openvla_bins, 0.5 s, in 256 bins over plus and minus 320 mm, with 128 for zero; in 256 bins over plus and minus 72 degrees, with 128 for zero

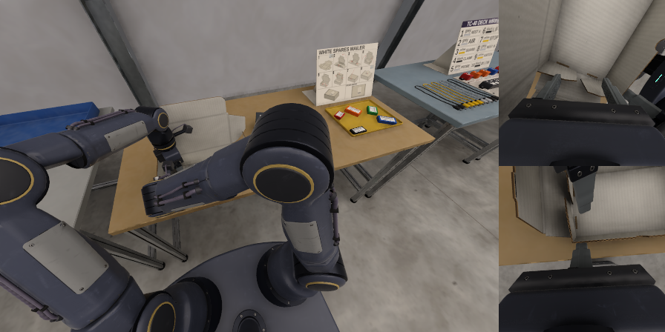R -233 105 591, -16 15 98, 95 -24 19, 0. L -271 10 643, 3 64 77, 58 61 -54, 80. Base. Head -18 52. Camera 598, 0 -62 -79

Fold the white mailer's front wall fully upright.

127 125 130 130 128 128 0 126 129 126 124 142 143 185 128 128 128 128 128
